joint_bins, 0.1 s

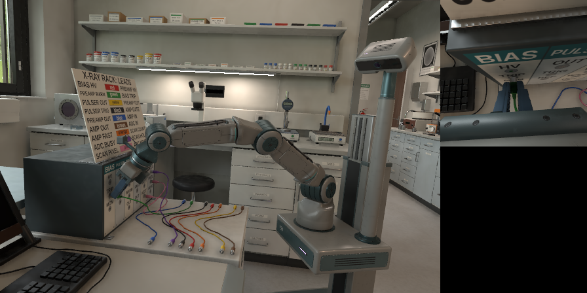R joints -26 52 -28 49 4 53 33, 821 129 140, 53 -20 -82, -35 -94 0, 11. Torso joints 302. Base. Camera 714 1078 439, -21 -97 -15, -98 21 6

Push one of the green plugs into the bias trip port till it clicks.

127 127 128 130 128 127 128 1 128 128 128 128
